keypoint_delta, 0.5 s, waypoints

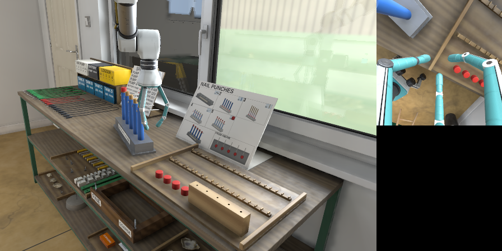R -125 343 942, 1 100 0, 68 -1 -73, 41, tips 0 -27 200, 23 13 199, -23 14 200. Base. Camera 509, 1 34 94, 100 -4 0

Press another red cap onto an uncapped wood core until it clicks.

R549606399501500496495500503t500500500i500500500m500500500 B500500500
